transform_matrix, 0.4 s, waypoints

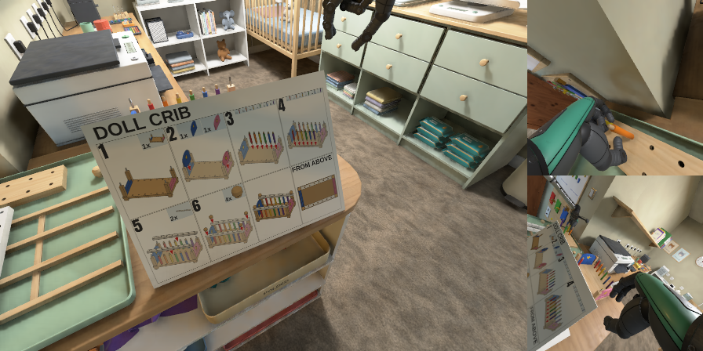R 656 -24 324, 8 29 -95, 26 92 30, 34, tips 15 22 124, 24 71 125, 6 71 125, -10 40 66, -21 39 60. L 419 794 93, 1 1 -100, 1 -100 -1, 16, tips 17 -25 107, 17 -69 108, 6 -44 74, -10 -40 66, -22 -39 59. Base. Head 11 34. Camera 170 18 458, 69 16 -71, 19 -98 -4
right matrix: -0.962 0.263 0.076 0.656 0.274 0.918 0.287 -0.024 0.006 0.297 -0.955 0.324; gripper: 0.034; thumb: 0.015 0.022 0.124; index: 0.024 0.071 0.125; middle: 0.006 0.071 0.125; ring: -0.010 0.040 0.066; little: -0.021 0.039 0.060
left matrix: 1.000 0.014 0.005 0.419 0.014 -1.000 0.015 0.794 0.006 -0.015 -1.000 0.093; gripper: 0.016; thumb: 0.017 -0.025 0.107; index: 0.017 -0.069 0.108; middle: 0.006 -0.044 0.074; ring: -0.010 -0.040 0.066; little: -0.022 -0.039 0.059
base: 0.000 0.000 0.000
head: 0.199 0.599

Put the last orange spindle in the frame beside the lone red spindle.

left matrix: 1.000 0.014 0.008 0.420 0.014 -1.000 0.015 0.794 0.008 -0.015 -1.000 0.091; gripper: 0.017; thumb: 0.017 -0.024 0.107; ring: -0.010 -0.041 0.065; little: -0.021 -0.039 0.060
